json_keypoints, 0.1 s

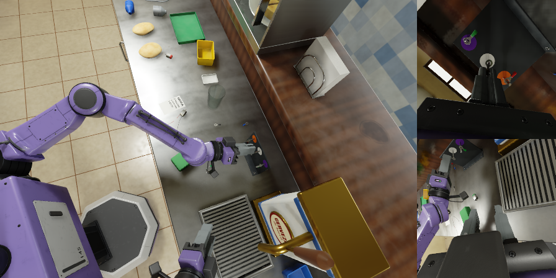R 460 -203 177, 65 34 -67, -17 -80 -57, 30. L 736 -57 120, 90 -37 -23, 18 80 -57, 5. Base. Camera 427 -116 773, 28 23 -93, 85 -52 12
{"right": {"points": [381.2, -244.2, 258.3, 463.9, -183.2, 191.5, 455.4, -223.2, 163.0]}, "left": {"points": [628.1, -13.2, 147.2, 738.5, -47.3, 112.4, 734.0, -67.3, 126.7]}, "base": [0.0, 0.0, 0.000]}

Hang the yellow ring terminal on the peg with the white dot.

{"right": {"points": [381.3, -244.1, 258.3, 464.1, -182.8, 191.8, 455.4, -223.3, 162.9]}, "left": {"points": [631.1, -14.3, 148.0, 741.1, -50.2, 114.6, 737.4, -66.5, 126.2]}, "base": [0.2, 0.0, 0.000]}
